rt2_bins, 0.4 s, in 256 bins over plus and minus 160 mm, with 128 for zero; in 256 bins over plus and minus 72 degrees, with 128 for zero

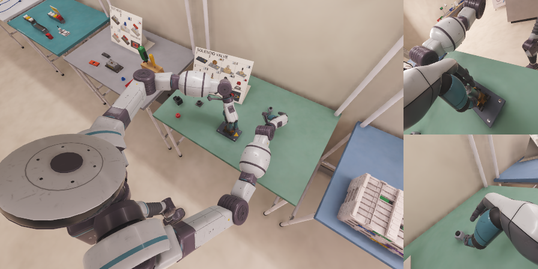R 977 144 928, 39 72 -58, 88 -48 0, 28, tips 21 25 153, 22 91 155, 9 54 93. L 685 228 936, 0 2 -100, 8 100 2, 31, tips 21 -32 153, 34 -84 155, 9 -84 154. Base. Camera 298 -295 1996, 17 46 -87, 87 -49 -9

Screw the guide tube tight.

0 128 128 128 128 128 128 196 128 128 128 128 128 128 128 128 128 128 128 128 128 128 185 188 128 128 128 128 128 128 128 128 128 128 128 128
